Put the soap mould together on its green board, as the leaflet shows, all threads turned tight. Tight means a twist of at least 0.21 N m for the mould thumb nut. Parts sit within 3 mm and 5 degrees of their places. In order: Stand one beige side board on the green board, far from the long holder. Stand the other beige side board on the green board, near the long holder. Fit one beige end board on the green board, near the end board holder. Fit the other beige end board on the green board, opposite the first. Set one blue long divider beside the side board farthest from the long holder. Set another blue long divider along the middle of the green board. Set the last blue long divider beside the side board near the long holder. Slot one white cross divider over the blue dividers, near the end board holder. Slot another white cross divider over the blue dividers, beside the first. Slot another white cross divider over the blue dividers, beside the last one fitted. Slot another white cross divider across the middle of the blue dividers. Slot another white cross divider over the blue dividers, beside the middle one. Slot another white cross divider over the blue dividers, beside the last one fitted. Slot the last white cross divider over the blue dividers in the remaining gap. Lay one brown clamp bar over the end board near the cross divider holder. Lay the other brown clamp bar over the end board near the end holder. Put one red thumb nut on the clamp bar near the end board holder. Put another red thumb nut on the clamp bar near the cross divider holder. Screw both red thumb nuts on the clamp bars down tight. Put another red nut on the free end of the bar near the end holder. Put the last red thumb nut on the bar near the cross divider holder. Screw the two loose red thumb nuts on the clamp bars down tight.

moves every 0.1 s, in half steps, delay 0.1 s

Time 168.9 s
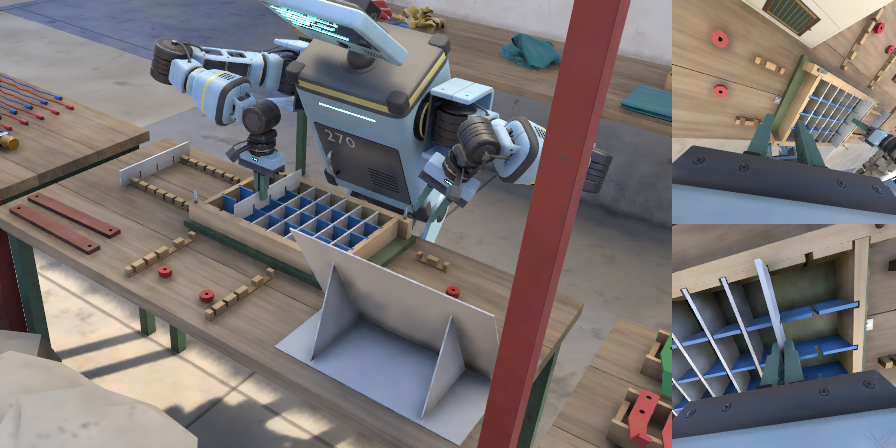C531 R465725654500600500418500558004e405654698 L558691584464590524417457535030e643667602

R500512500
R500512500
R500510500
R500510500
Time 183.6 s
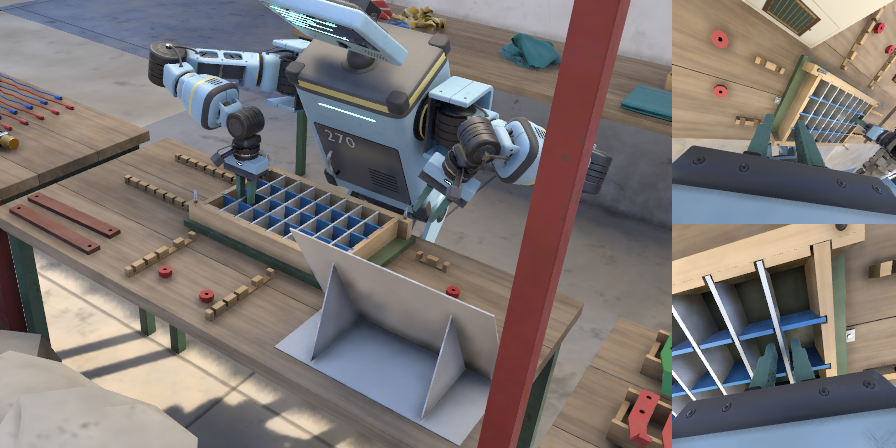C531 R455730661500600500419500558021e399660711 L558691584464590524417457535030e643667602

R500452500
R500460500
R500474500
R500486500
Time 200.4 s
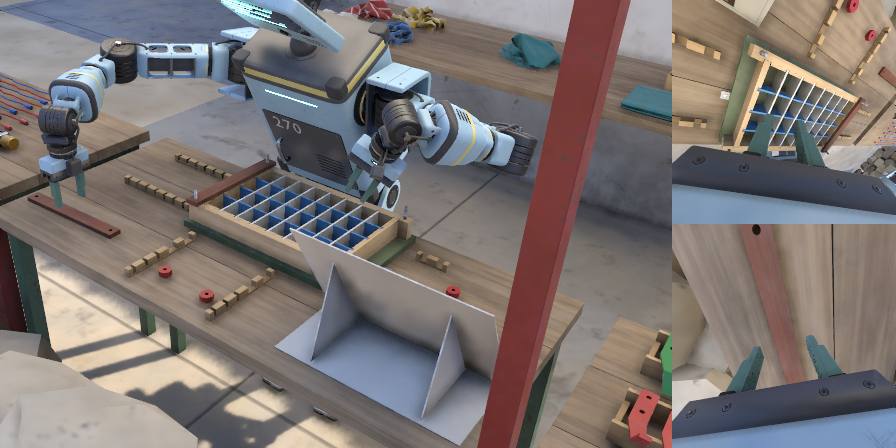C531 R344735654500600501554499584060e363665727 L522691602464590524416457535030e607667620

R500546500e500520496
R500530498e502510498
R502518500e500508498
R500504500e500502500
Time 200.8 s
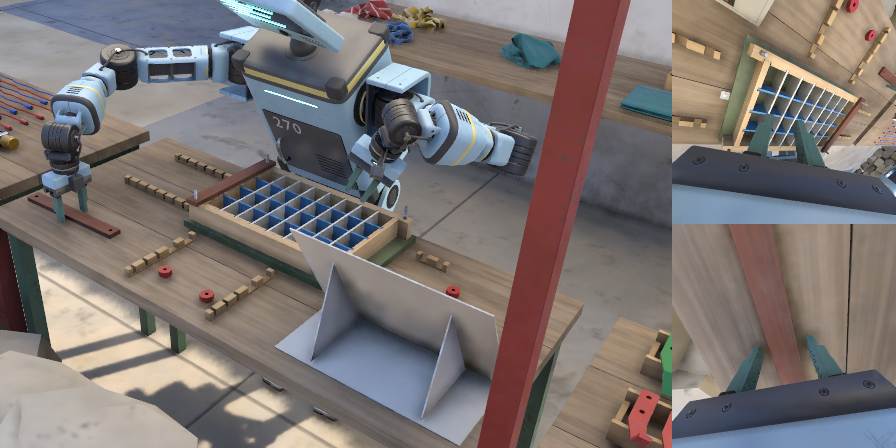C531 R344744654500600500554500584060e363669726 L522690602464590524416457535030e607667620

hold
R500500500500500500460
R500502500500500500460
R500498500500500500460
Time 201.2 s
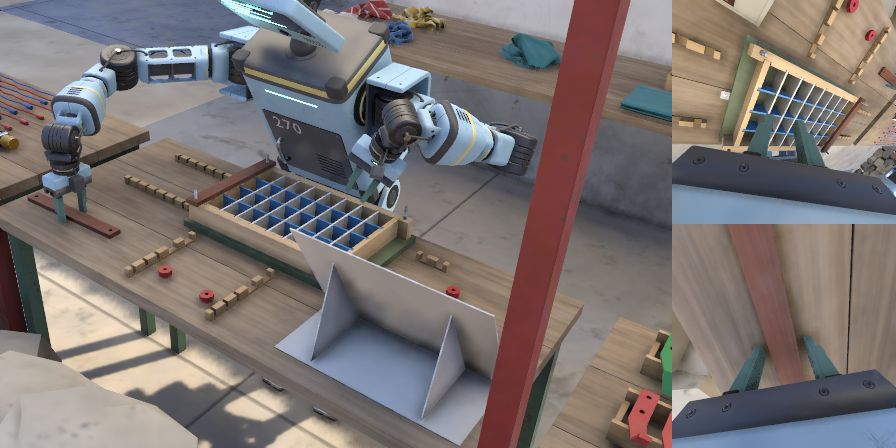C531 R344745654500600500554500584040e363669726 L522691602464590524416457535030e607667620

R500498500500500500460
R500500500
hold
R500498500
R500486500
R500470500
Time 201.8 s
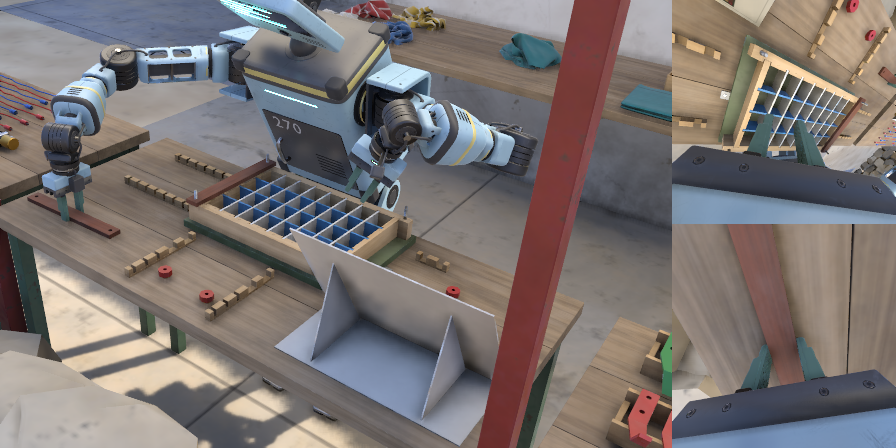C531 R344745654500600500554500584035e363669726 L522691602464590524416457535030e607667620

R500458500
R500454500
R500462500
R500474500
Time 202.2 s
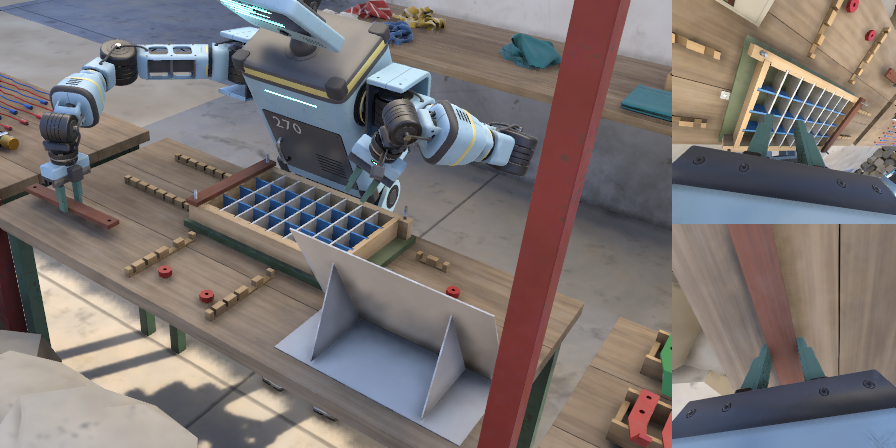C531 R344736654500600500554500584035e363665727 L522691602464590524416457535030e607667620

R500488500
hold
hold
hold
B500503500
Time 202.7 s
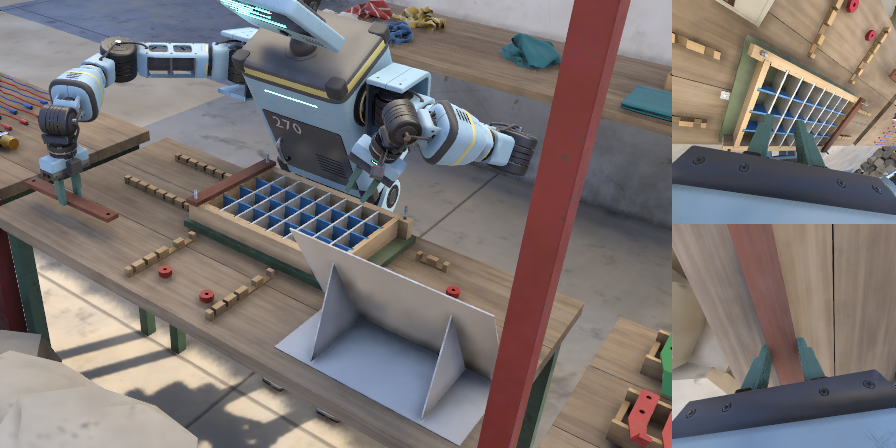C531 R344733654500600500554500584035e363664727 L522691602464590524416457535030e607667620

B500508500
B500513500
B500518500
B500522500
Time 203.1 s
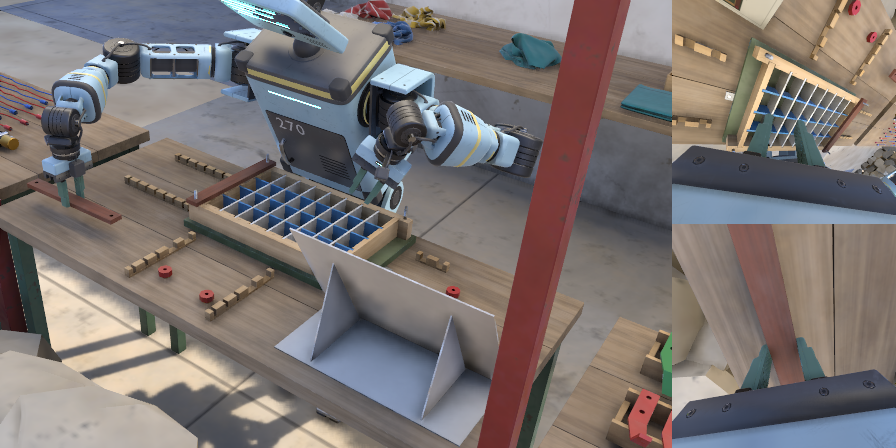C531 R348733652500600500554500584035e365664726 L525691600464590524416458535030e610667618

B500526500
B500529500
B500532500
B500534500
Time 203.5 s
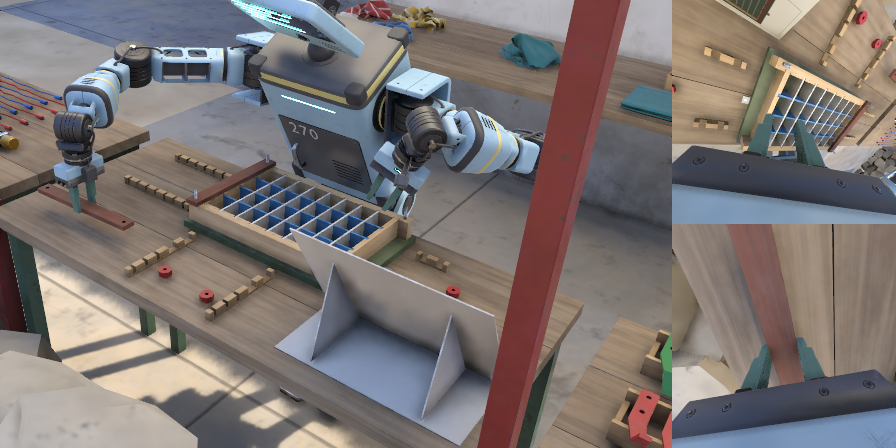C531 R359733644500600500554500584035e378664717 L536691592464590524416458535030e622667609

B500536500
B500536501
B500536501
B500535500
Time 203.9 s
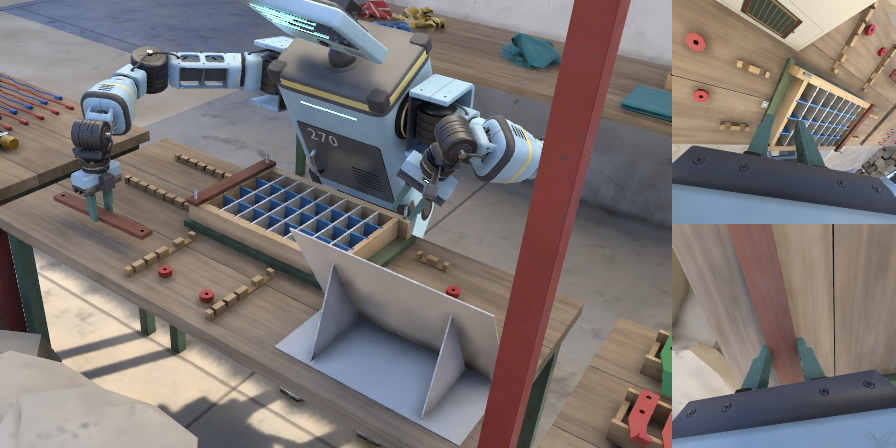C531 R371733636500600500554500584035e387664710 L548691584464590524416457535030e632667603

B500533500
B500530500
B500527500
B500524500
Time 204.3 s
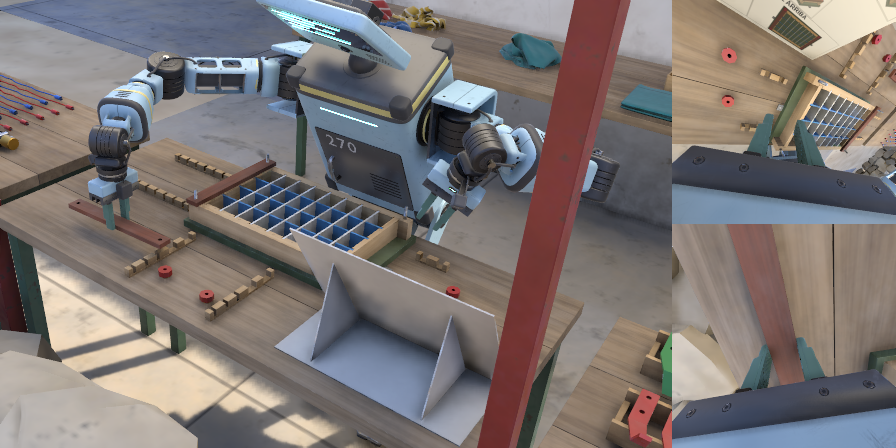C531 R383733628500600500554500584035e400664702 L560691575464590524416457535030e644667594

B500520500
B500515500
B500510500
B500505500
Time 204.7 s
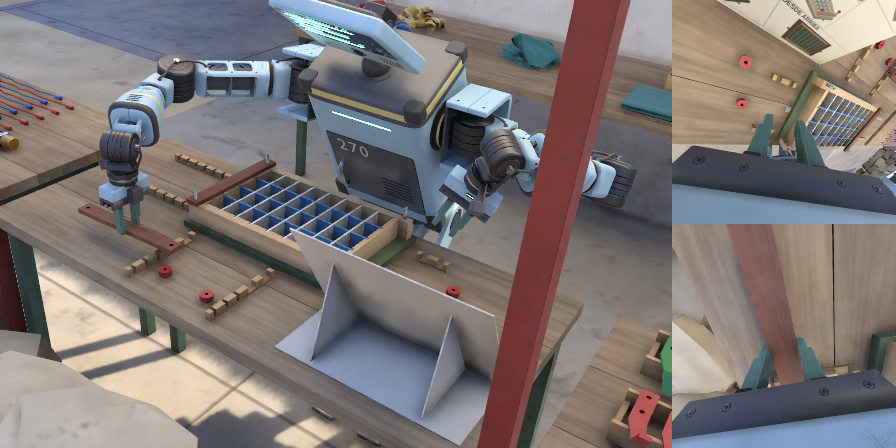C531 R389733623500600500554500584035e407664696 L567691571464590524416457535030e652667589

hold
hold
R502480500
R506458500
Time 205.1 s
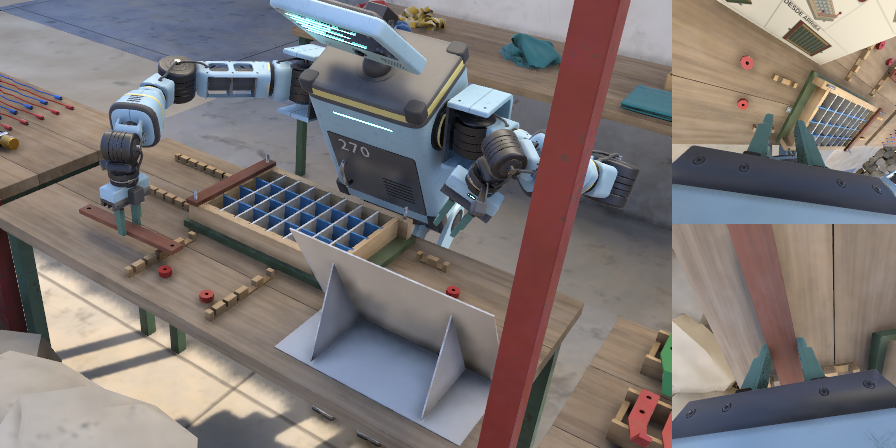C531 R390733623500600500554500584035e408664696 L567691571464590524416457535030e653667588

R522448497
R538452497500498500500
R548466497500486500500
R560482499500474498500
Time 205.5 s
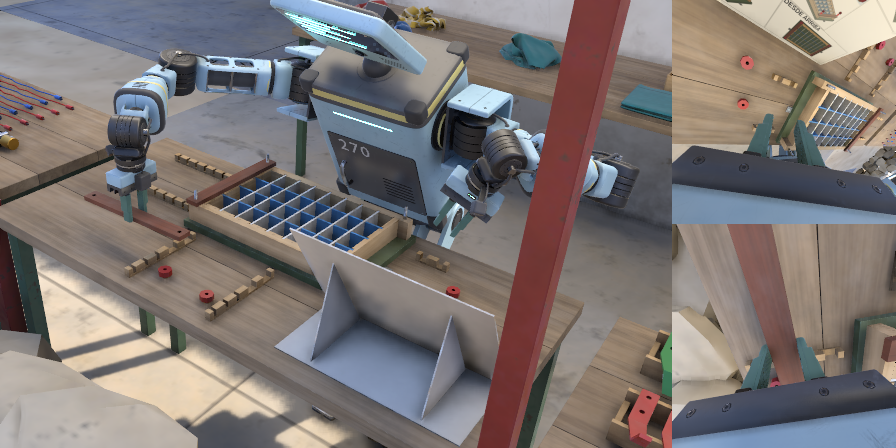C531 R396722622499600500552500585035e408660697 L567691571464590524416457535030e653667588

R586490496500468498500
R612492493500464500500
R624492491500462500500e506486480
R624492491502464500500e511484472
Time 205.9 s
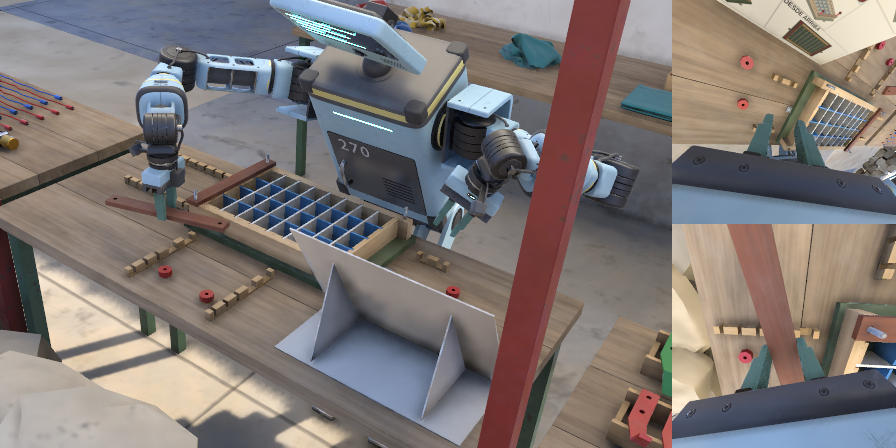C531 R416720621500600500529500596035e408658698 L567691571464590524416457535030e653667588

R624492493502464500500e513484464
R624494493500462498500e517488456
R622490491500462498500e521488450
R624492493500464498500e527488441
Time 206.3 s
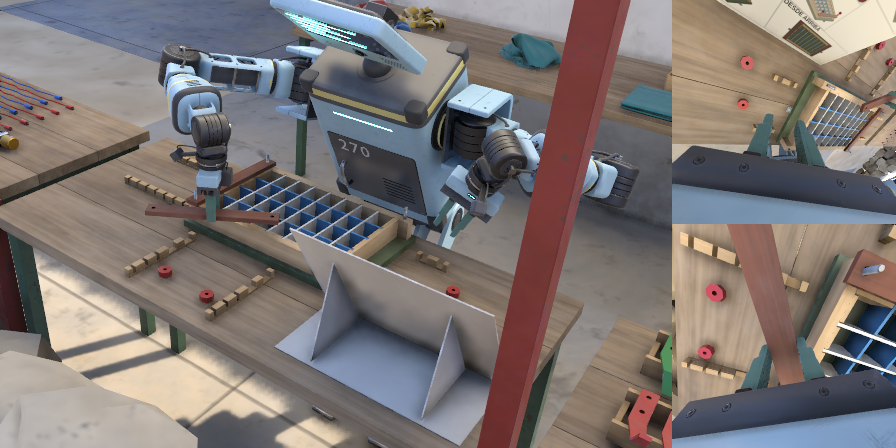C531 R447718619500600500497500600035e413654687 L567691571464590524416458535030e653667588

R624490493500464500500
R624492493500464500500
R624494491500462498500
R622492491500462498500
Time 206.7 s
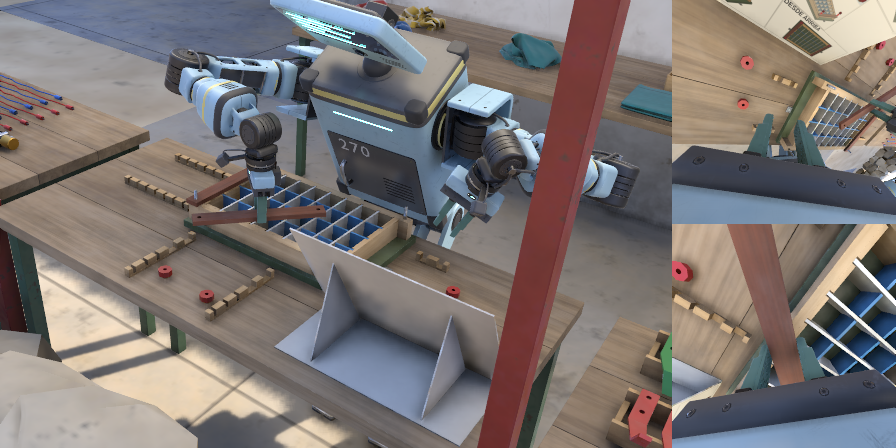C531 R475717617500600500469500595035e421652671 L567691570464590524416457535030e653667588

R622492493500464500500e564486425
R624492493500464500500e572484426
R624492491500464498500
R622492493500464498500
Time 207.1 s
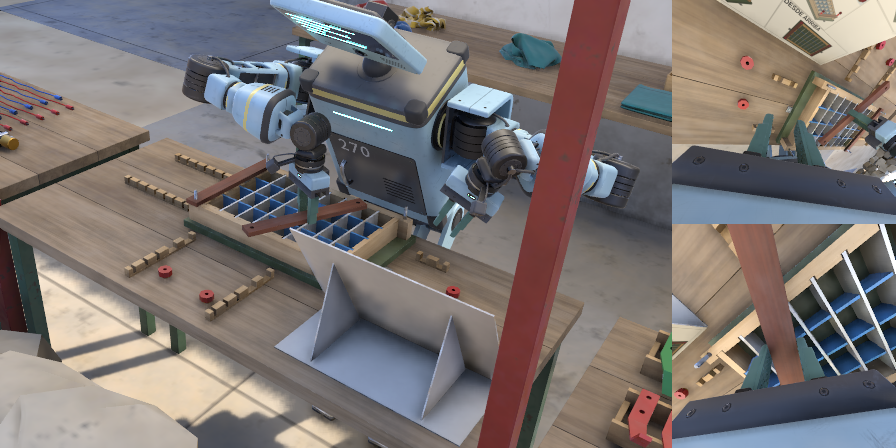C531 R502715616500600500444500583035e437649655 L567691571464590524416458535030e653667588

R620492493500464500500
R614494493500464500500
R588494494498468498500
R560496497498472498500
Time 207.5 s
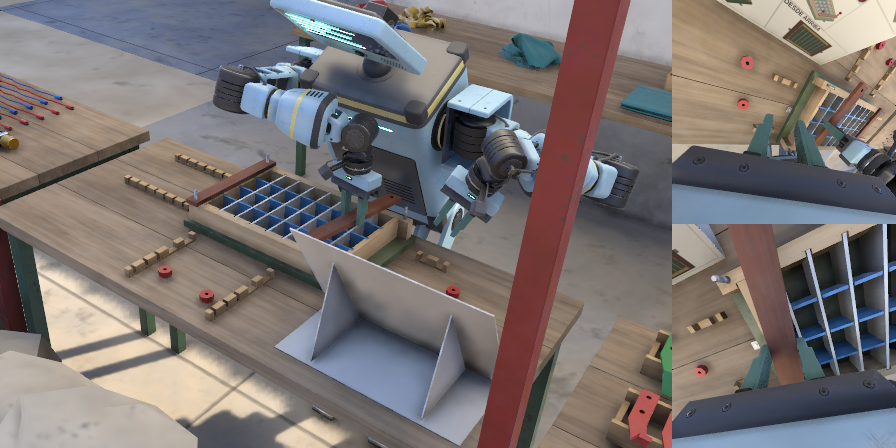C531 R526713614500600500424500565035e456650643 L567691570464590524416457535030e653667588

R544500497500482498500
R536504497500492500500
R530510497
R522514497
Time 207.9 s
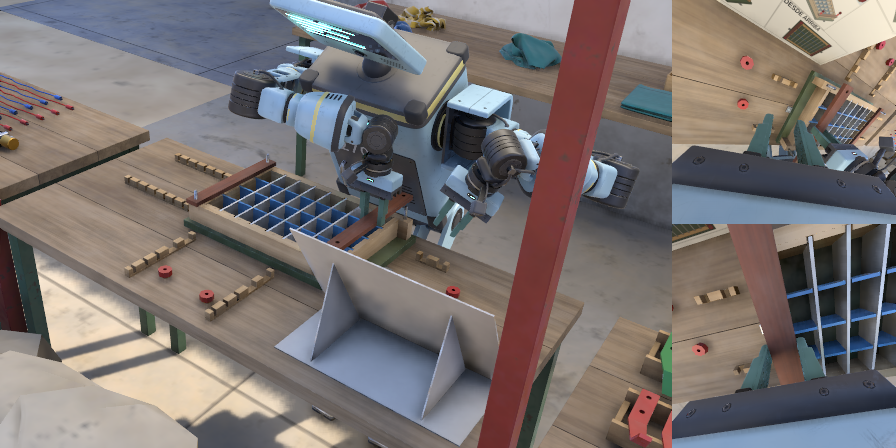C531 R534714614500600500418500558035e462650641 L567691570464590524416457535030e653667588

R512510500
hold
hold
hold
hold
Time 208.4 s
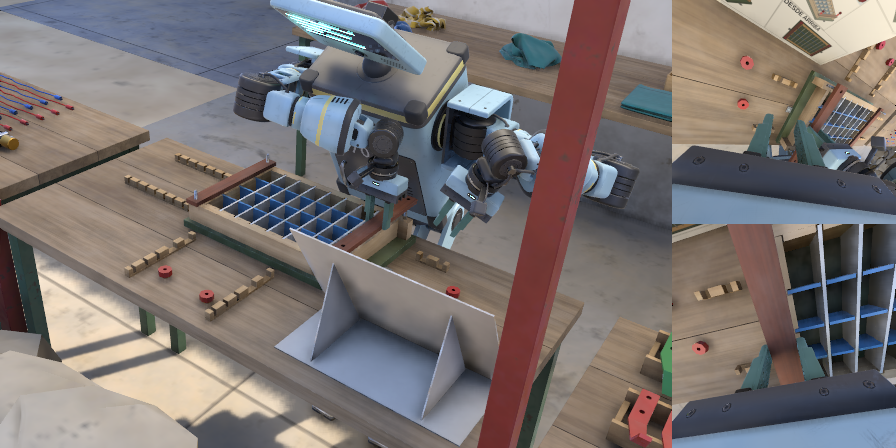C531 R536716614500600500418500558035e465651640 L567691570464590524416457535030e653667588

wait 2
R498502500
R498506502
R498508502
R498510502
R498512500
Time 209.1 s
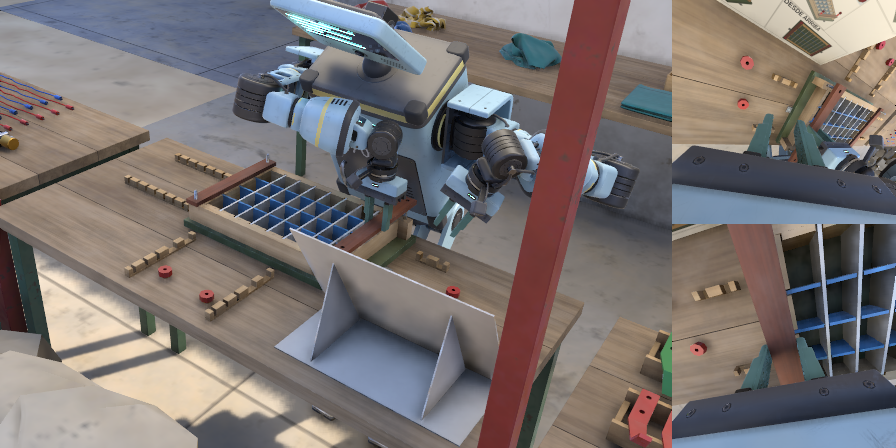C531 R536718614500600500418500558035e464652640 L567691570464590524416457535030e653667588

R498512500
R500510500
R500510500
R500510500
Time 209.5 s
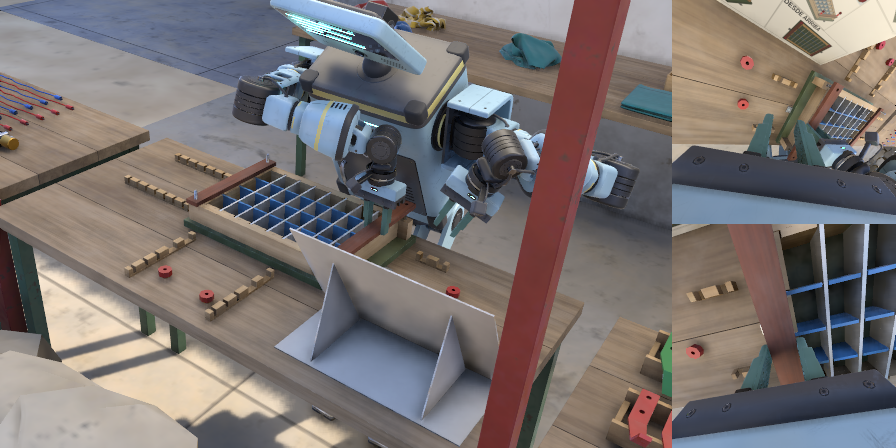C531 R536720614500600500418500558035e464653639 L567691570464590524416457535030e653667588

R500510500
R500510500
R500510500
R500512500
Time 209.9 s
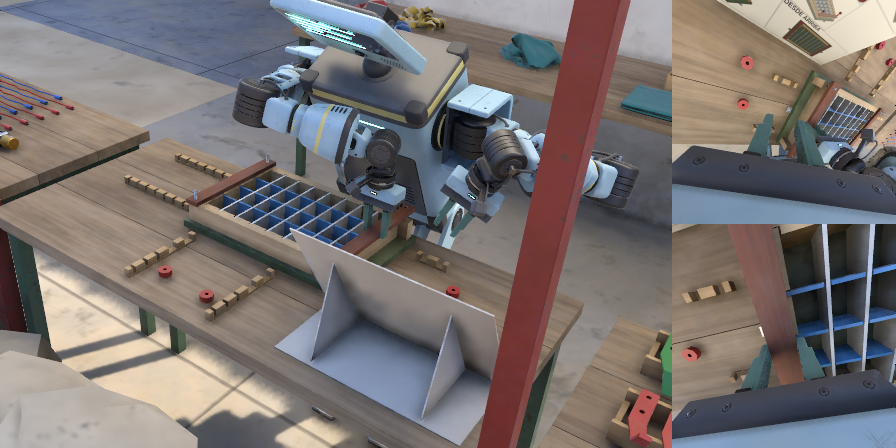C531 R536722614500600500419500558035e464654639 L567691570464590524416457535030e653667588

R500512500
R500510500
R500510500
R500510500
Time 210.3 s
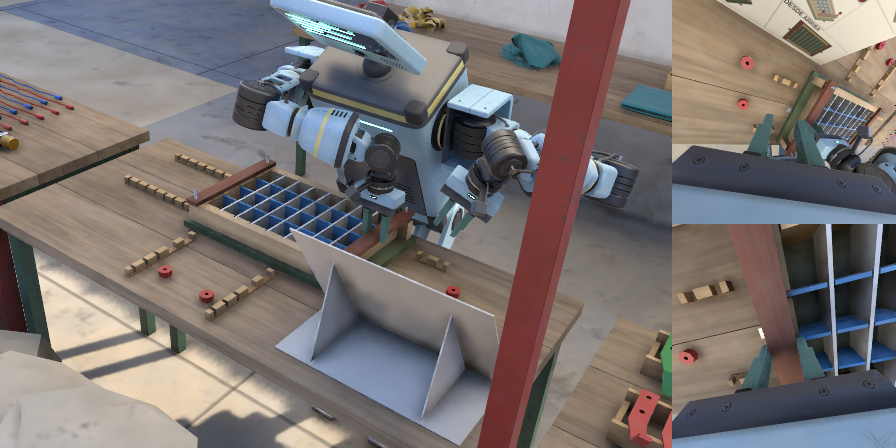C531 R536725614500600500418500558035e464656639 L567691570464590524416457535030e653667588

R500510500
R500510500
R502508500
hold
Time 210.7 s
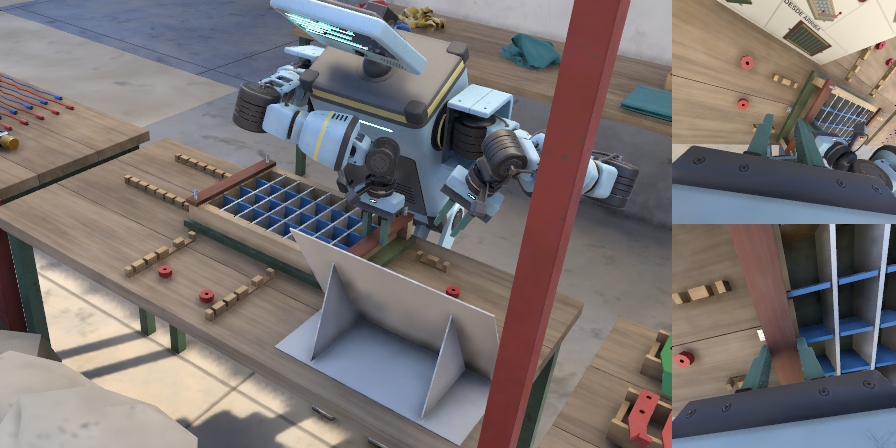C531 R536727614500600500418500558035e465657639 L567691571464590524416457535030e653667588

hold
R500500500
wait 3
R500500500500500500517
hold
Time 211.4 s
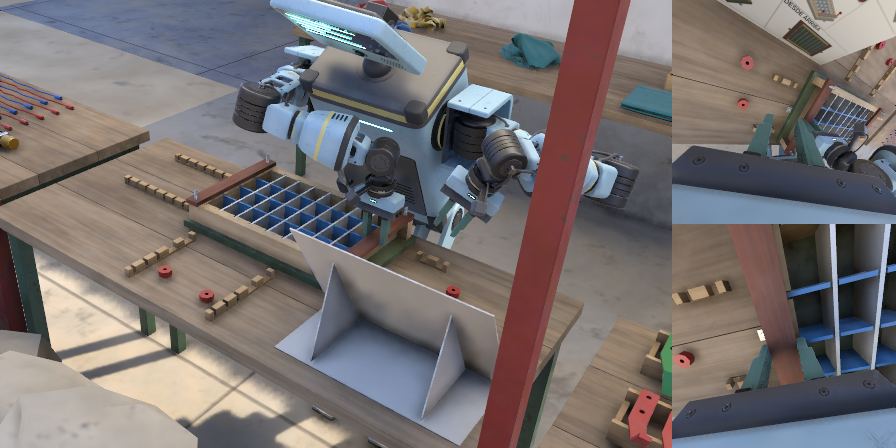C531 R536727614500600500418500558036e465657639 L567691571464590524416457535030e653667588

hold
hold
L500500500500500500523
R494490496 L500502498500492498500
R486472492 L500508494498480496500
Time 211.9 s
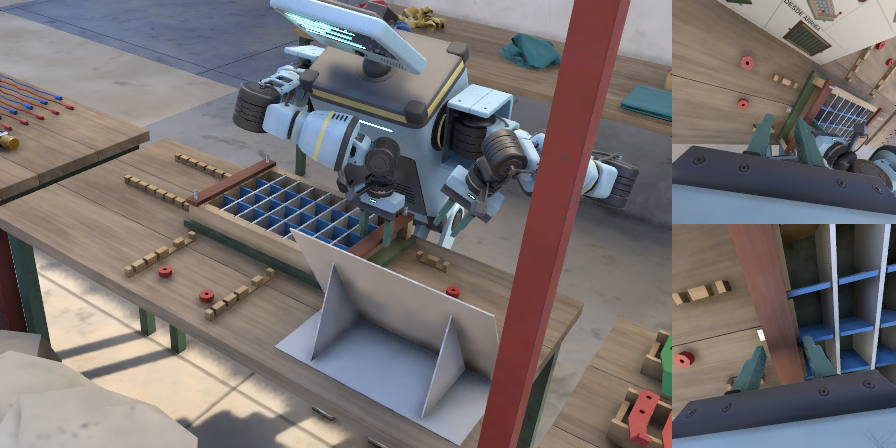C531 R536727614500600500418500558052e465657639 L567691570464590524416458534039e653667588

R466466483500496500500 L500512490496468494500
R441470473500492500500 L500514490496460492500
R423480466500476498500 L500518488496452490500
R411490458500456500500 L500520486498446488500
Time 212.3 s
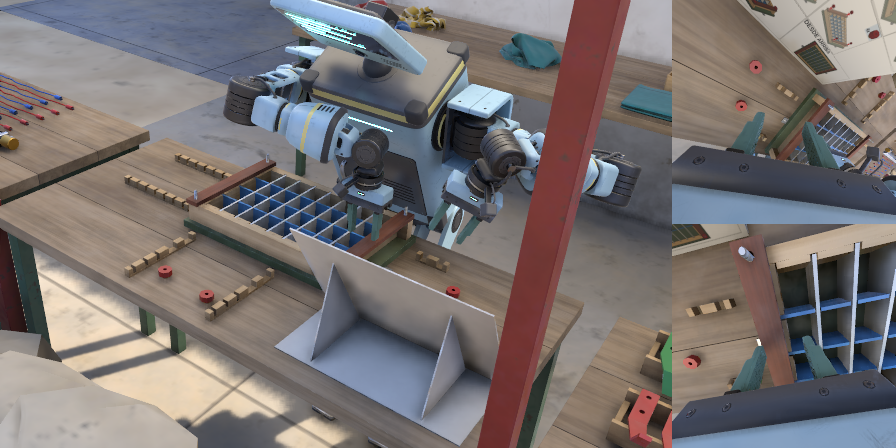C531 R526720609500600500415501553052e459654641 L567693568464593512408463512053e654667590

R399496452500448500500 L502520486498444486500
R391498448500450500500 L502520486500444486500
R387500449500454500500 L502520488502442486500
R385500449500456500500 L504520490502442486500
